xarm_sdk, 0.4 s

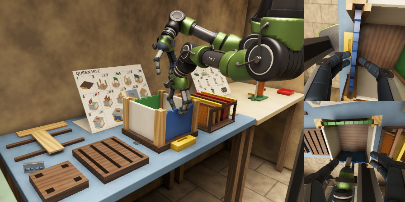R 485 -107 286, -10 15 -98, -31 -94 -12, 75, tips 0 -46 145, 12 45 147, -12 45 147. L 389 -27 148, -8 4 -100, 92 -37 -9, 18, tips 0 18 145, 12 -17 147, -12 -17 147. Base. Camera 114 828 455, 40 -87 -29, -90 -43 3
right.set_servo_cartesian([484.5, -106.6, 285.8, -173.3, 8.2, -17.4])
right.set_gripper_position(502)
right.move_thumb(0.0, -46.3, 145.2)
right.move_index(11.5, 45.3, 146.6)
right.move_middle(-11.5, 45.3, 146.6)
left.set_servo_cartesian([388.7, -27.0, 148.4, -174.6, -0.6, 67.9])
left.set_gripper_position(124)
left.move_thumb(0.0, 18.1, 145.4)
left.move_index(11.5, -17.2, 146.7)
left.move_middle(-11.5, -17.4, 146.8)
base.move(0.0, 0.0, 0.0)

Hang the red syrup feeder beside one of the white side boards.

right.set_servo_cartesian([484.5, -106.6, 285.7, -173.3, 8.2, -17.4])
right.set_gripper_position(509)
right.move_thumb(0.0, -47.1, 145.1)
right.move_index(11.5, 45.7, 146.6)
right.move_middle(-11.5, 45.7, 146.6)
left.set_servo_cartesian([388.6, -26.7, 168.7, -174.6, -0.6, 67.9])
left.set_gripper_position(127)
left.move_thumb(0.0, 17.5, 145.4)
left.move_index(11.5, -17.3, 146.7)
left.move_middle(-11.5, -17.2, 146.8)
